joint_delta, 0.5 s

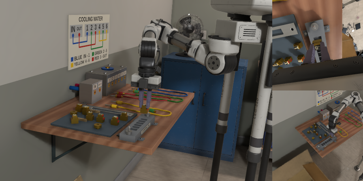R joints 57 106 -87 134 -76 81 15, 576 69 86, 0 0 -100, -88 48 0, 17. Torso joints 657. Base. Camera 847 1292 470, -18 -95 -25, -98 17 6

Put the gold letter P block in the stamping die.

R495488477502479492510495 B500500500
